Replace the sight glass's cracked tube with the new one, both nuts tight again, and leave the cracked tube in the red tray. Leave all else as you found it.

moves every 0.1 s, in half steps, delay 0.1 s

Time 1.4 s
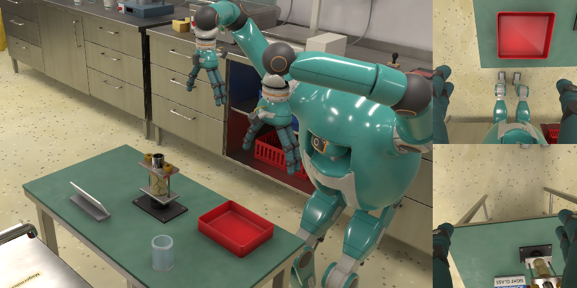C527 R496628588500600500568500427126t500425646i512574647m488574647e520583658 L537627489500600500432500573126t500575645i512426647m488426647e610586486

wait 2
R503502497496498499500
R508502490493496495500
R514504484488492491500e498504506
R521504478483490488500e499504508
R527504472478488486500e497510514
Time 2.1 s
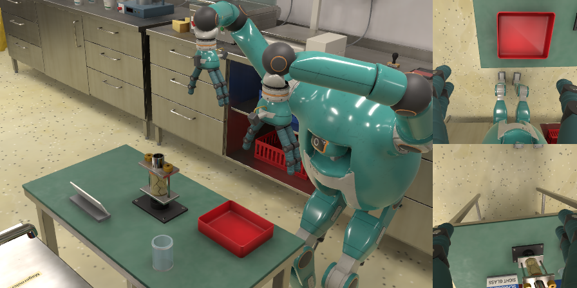C527 R499628586504600494571493430126t500425646i512574647m488574647e520583659 L537627489500600500431500573126t500575645i512426647m488426647e610586486

R534502465472486484500e495514515
R540498459467484480500e492516516
R545490452463484478500e489520517
R550484450458482476500e489522519
R553474447452484474500e487526523
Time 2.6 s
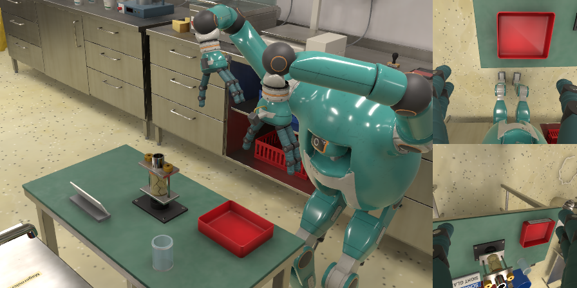C527 R509627574524592468576462447126t500425646i512574647m488574647e518587663 L537627489500600500431500573126t500575645i512426647m488426647e610586486

R554462445448486473500e486528522
R552452444445488470500e484532522
R549440446441492468500e482536519
R542428447439498468500e482540521
R532420452440504466500e479542518
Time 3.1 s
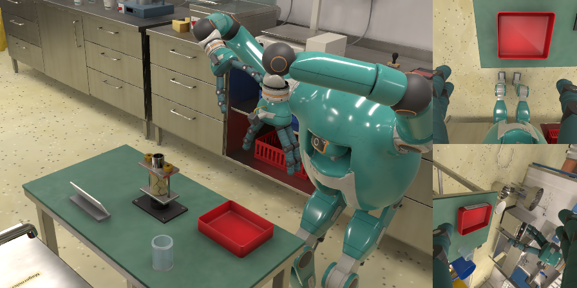C527 R525611557550551430562422488126t500425646i512574647m488574647e514596669 L537627489500600500431500573126t500575645i512426647m488426647e610586486

R519416458441508464500e477544515
R505416463446514461500e474546512
R490422469451520459500e474548508
R477434470460526458500e473550505
R465454473470530459500e471550498
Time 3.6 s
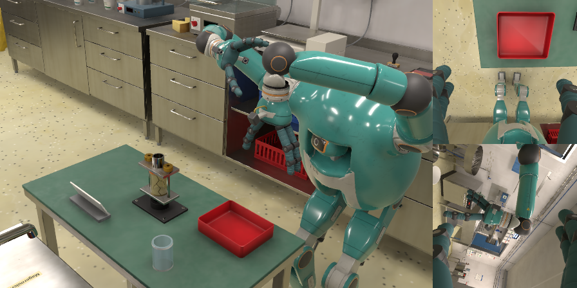C527 R525589547546495411533408522126t500425646i512574647m488574647e508608672 L537627489500600500431500573126t500575645i512426647m488426647e610586486

R455474471480532461500e470548494
R451494470491536467500e471546487
R446512468499538478500e472542484
R443522469506540494500e473536480
R444528473516540510500e476528479
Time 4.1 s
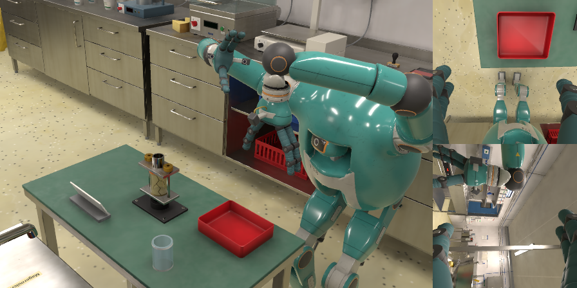C527 R512587540515479403517404524126t500425646i512574647m488574647e502617670 L537627489500600500431500573126t500575645i512426647m488426647e610586486

R444530480522540523500e479520475
R450534484529534532500e480516474
R460536488533528538500e482508472
R471542492539520540500e483506470
R484546496545514540500
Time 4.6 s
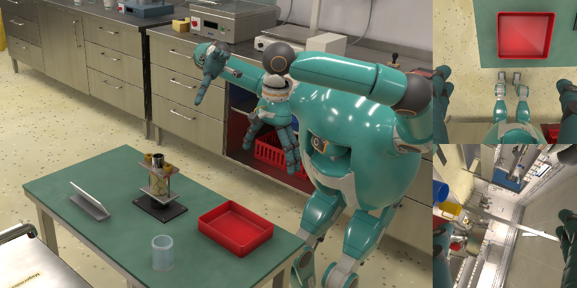C527 R499596535487502401544411492126t500425646i512574647m488574647e496622663 L537627489500600500432500573126t500575645i512426647m488426647e610586486

R495552502549506541500
R506552506551496542500
R512554513553490541500
R521552518553484541500
R525548524553476541500
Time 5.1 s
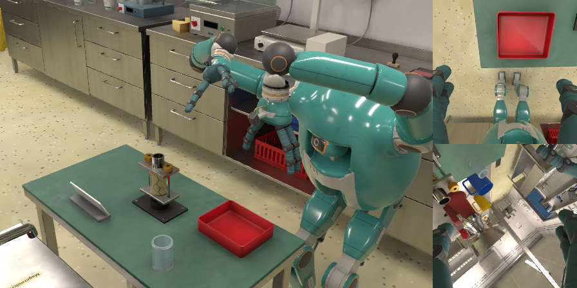C527 R500613538480543412575450458126t500425646i512574647m488574647e492621653 L537627489500600500431500573126t500575645i512426647m488426647e610586486

R528544529554472539500
R528540534553468536500e494480468
R527534537549466535500e497480473
R528528540545464533500e498482471
R526524541544464531500e498482471
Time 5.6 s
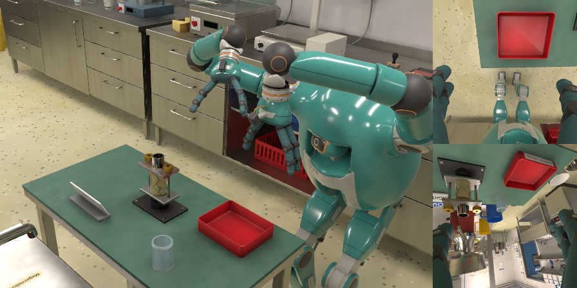C527 R507623546483571432595493468126t500425646i512574647m488574647e490617646 L537627489500600500431500573126t500575645i512426647m488426647e610586486

R523518542544464526500e499480474
R519514543541464523500e501480479
R517510540537466522500e501482479
R514504537533470520500e500484477
R511502534528472516500e503484480
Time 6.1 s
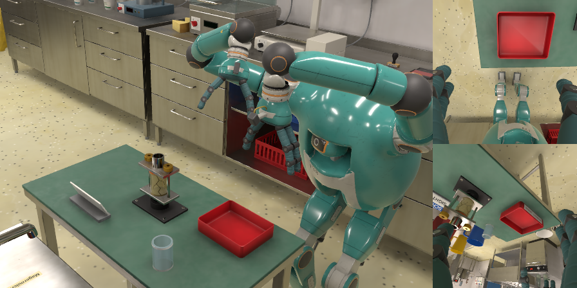C527 R513627558482588456598521503126t500425646i512574647m488574647e490612640 L537627489500600500431500573126t500575645i512426647m488426647e610586486

R509502529525476513500e502486488
R508500526522480510500
R505500521518484509500
R503498514512488507500
R503500510508492503500
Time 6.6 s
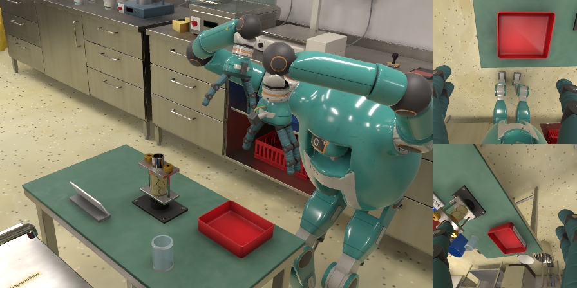C527 R515628565480593471592529527126t500425646i512574647m488574647e491609637 L537627489500600500431500573126t500575645i512426647m488426647e610586486

R501500504504496501500
R499500502
hold
hold
R500496500 L500496500
R502484501e498494493 L502484501e498500493
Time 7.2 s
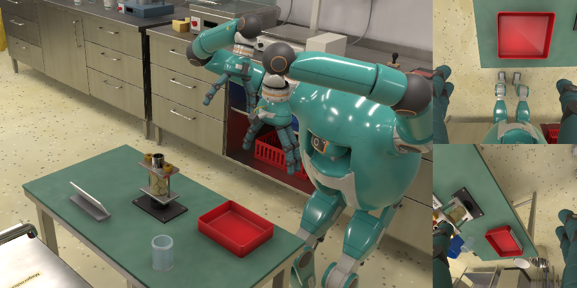C527 R515627566479594472591529530126t500425646i512574647m488574647e491609636 L537627489500600500431500573126t500575645i512426647m488426647e610586486

R501468503e496486488 L501466503499500502500e495494490
R502456501497500501500e498476487 L502452501e496482494
R502446501e501468485 L501444503e493474502
R501442503e504460489 L501440503497500501500e495466507
R501446503e508456496 L502444501e498462510
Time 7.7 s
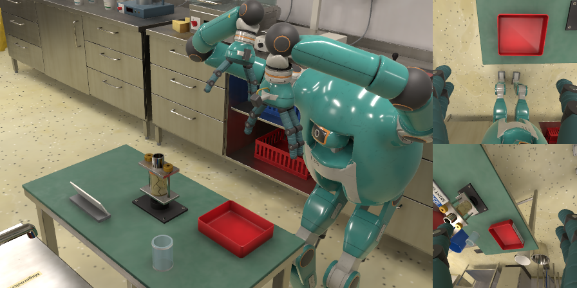C527 R516616567479593471591530530126t500425646i512574647m488574647e490604633 L538615489498600500431499573126t500575645i512426647m488426647e609582485

R502454501499500502500e508458501 L502454501e500464511
R502454501e511458504 L501456503e499462515
R502456501e512456509 L501456503e502460518
R502464501e513460511 L502462501e502464518
R502464501e516464510 L500464500e501466522
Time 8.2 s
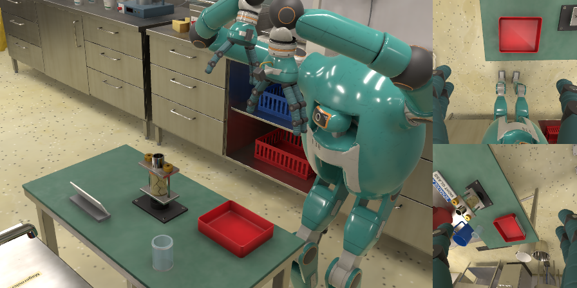C527 R517602567478593471590531530126t500425646i512574647m488574647e494590634 L538601490498600499431500573126t500575645i512426647m488426647e609570490

R498462499e517462511 L498464499e497464531
R497472497501500498500e519470511 L497474497e494474534
R495492496503500497500e517484511 L494496494503500499500e488490532
R494504494e509498503 L492510493503500497500
R495510496503500499500e499508496
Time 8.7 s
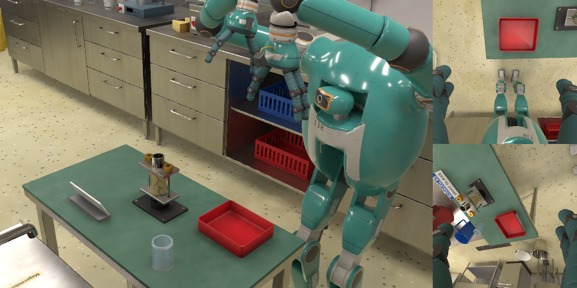C527 R516597566479594472591529530126t500425646i512574647m488574647e498584637 L537595489499600500432499573126t500575645i512426647m488426647e607564498

R497506497
hold
hold
E500525
hold
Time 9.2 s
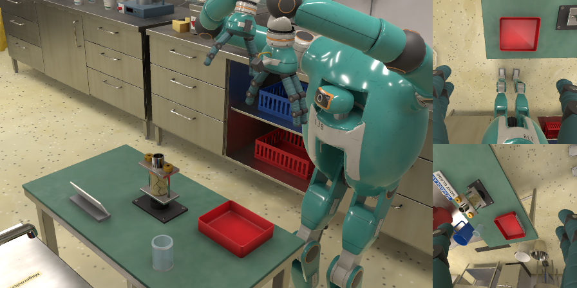C527 R516597566479594473591529531126t500425646i512574647m488574647e498585636 L537597489500600500431500573126t500575645i512426647m488426647e606565498

hold
hold
hold
hold
hold
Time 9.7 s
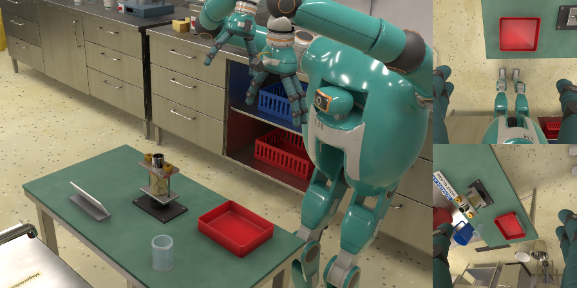C527 R515597566480594473591529531126t500425646i512574647m488574647e498585636 L537597489500600500431500573126t500575645i512426647m488426647e606565498

L500500500 B502498501
B504494502
B507490504
B509486506
B512483508
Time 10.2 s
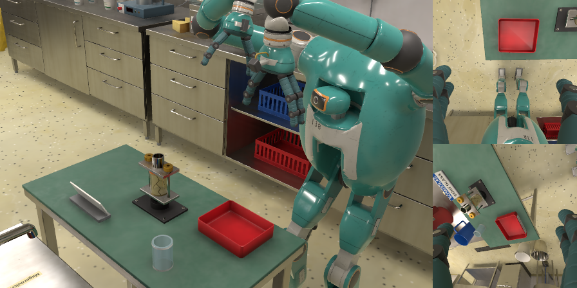C527 R512597566480594473591529531126t500425646i512574647m488574647e495585635 L535597489500600500431500572126t500575645i512426647m488426647e604565498

B514480509
B517476510
B519473511
B521471512
B522468514
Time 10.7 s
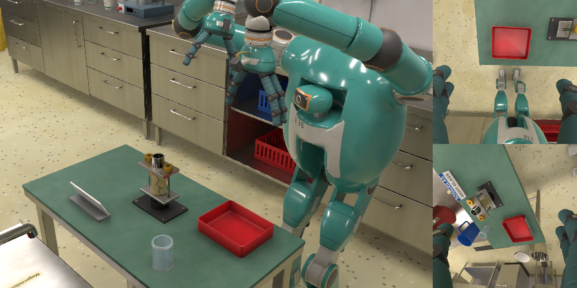C527 R499597565481594472589529535126t500425646i512574647m488574647e480585634 L524597489500600500428500570126t500575645i512426647m488426647e594565500

B524466515
B525465515
B526463515
B527462516
B528462517
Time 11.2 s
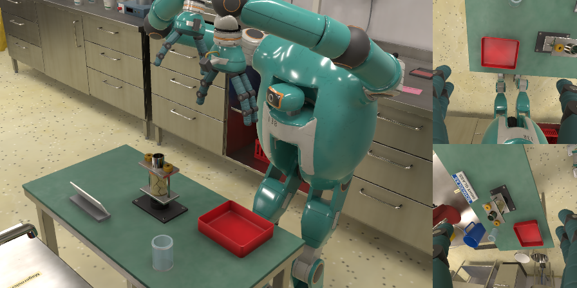C527 R476597562482594471587529540126t500425646i512574647m488574647e451585629 L506597487500600500424500565126t500575645i512426647m488426647e574565504

B528462517
B527461517
B527462516
B526463516
B525464515
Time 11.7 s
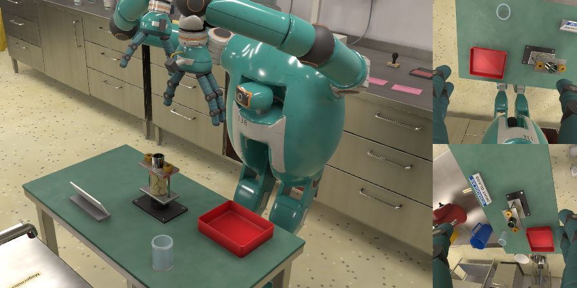C527 R456597558484594470585529545126t500425646i512574647m488574647e429585624 L490597485500600500421500561126t500575645i512426647m488426647e559565505

B524466515
B523468514
B522470513
B519473511
B517476510
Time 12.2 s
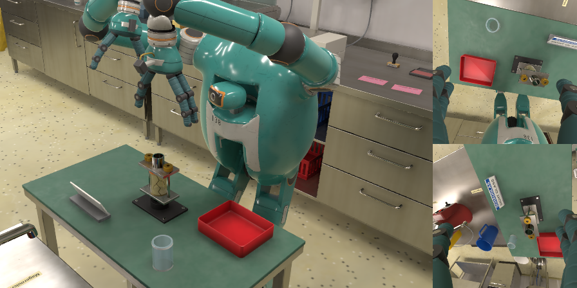C527 R437597553486594469582529549126t500425646i512574647m488574647e407585618 L475597482500600500417500556126t500575645i512426647m488426647e542565506

B515479509
B513482508
B510485506
B507489505
B504493503
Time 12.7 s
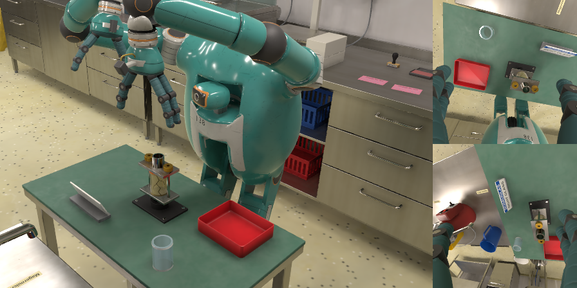C527 R426597550487594469581529552126t500425646i512574647m488574647e393585614 L466597480500600500416500554126t500575645i512426647m488426647e532565506

hold
hold
hold
hold
hold
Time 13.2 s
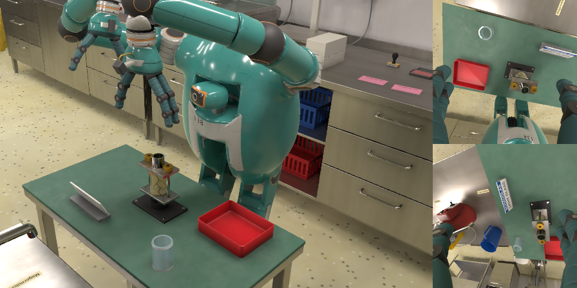C527 R426597550487594468580529552126t500425646i512574647m488574647e391585613 L466597480500600500416500554126t500575645i512426647m488426647e531565506

E501501
E516511
E545529
E577551
E600566
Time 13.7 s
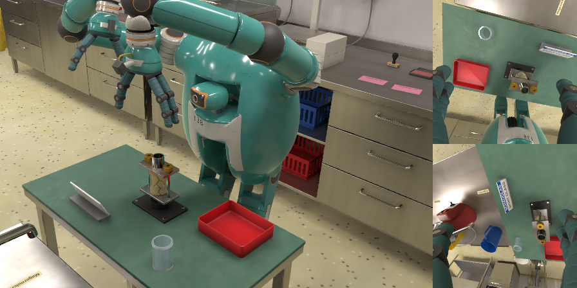C527 R425597550487594469580529552126t500425646i512574647m488574647e391585613 L465597480500600500416500554126t500575645i512426647m488426647e530565506

E605570
E589559
E558538
hold
hold
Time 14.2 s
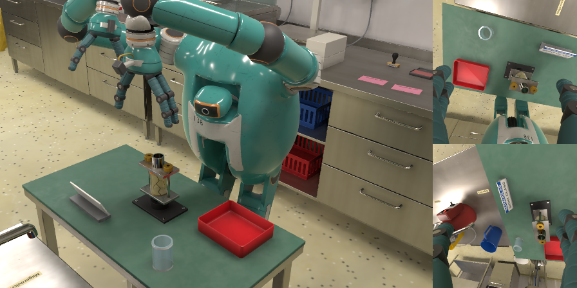C527 R425597550487594469580529552126t500425646i512574647m488574647e391585613 L465597480500600500416500554126t500575645i512426647m488426647e530565506

hold
hold
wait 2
R515518489495500504500t500504500i500496500m500496500e502492504 L504518516495494504500t500496500i500504500m500504500
R531536481492500508500t500512500i500488500m500488500e502482506 L509540531489488511500t500488500i500512500m500512500
R548554469494500507500e507476495 L515558546490480513500t500488500i500512500m500512500
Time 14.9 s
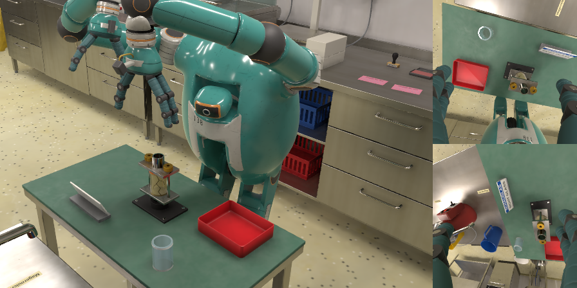C527 R426599549486593467580530551126t500426646i512573647m488573647e391584613 L465598482499600499415500552126t500574646i512427647m488427647e533565505

R557566461t500510499i500489499m500489499e512486471 L518568553496472510500t500490500i500511500m500511500
R560572457501500497500t500507500i500489500m500489500e515506448 L516570558501468508500t500493500i500511500m500511500
R558576458507500491500t500506500i500489500m500489500e516524435 L513574557507466506500t500494500i500511500m500511500
R558574456512500486500t500506500i500488500m500488500 L512574556510464504500t500495500i500511500m500511500
R559572456515500485500t500506500i500489500m500489500 L513570553513462501500t500494500i500511500m500511500
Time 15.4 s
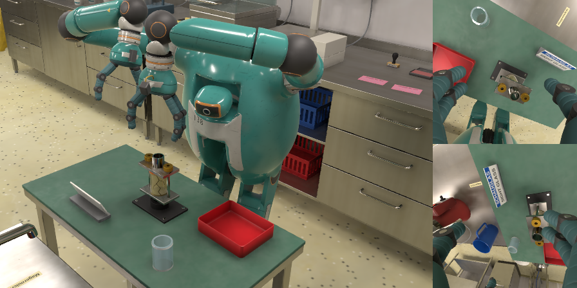C527 R441616539485593467580531551095t500441646i512554647m488554647e394583604 L469616495491599494405493530096t500558646i512446647m488446647e548570497

R559570456518500482500t500507500i500488500m500488500 L514568555518464497500t500493500i500511500m500511500
R558572456521500478500t500508500i500488500m500488500 L514572555520468492500t500492500i500511500m500511500
R549562462522500480500t500509500i500488500m500488500 L512566549521476489500t500491500i500512500m500512500
R537548469518500482500t500509500i500488500m500488500 L510552539519484488500t500491500i500512500m500512500
R521526483511500489500t500509500i500488500m500488500 L505528522511490491500t500491500i500512500m500512500
